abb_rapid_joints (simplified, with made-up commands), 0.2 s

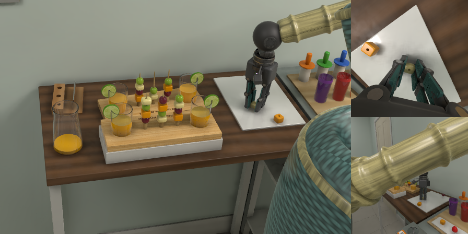R joints 137 55 38 124 -74 -68 -56, 598 -295 29, -1 0 -100, 94 34 -1, 22. Torso joints 538. Base. Camera -300 770 955, 62 -51 -59, -60 -80 7
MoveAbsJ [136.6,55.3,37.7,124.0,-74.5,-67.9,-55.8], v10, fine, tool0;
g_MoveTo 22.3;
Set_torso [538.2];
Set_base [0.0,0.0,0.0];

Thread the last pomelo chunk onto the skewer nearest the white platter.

g_MoveTo 15.9;
Set_base [-0.1,0.0,0.0];
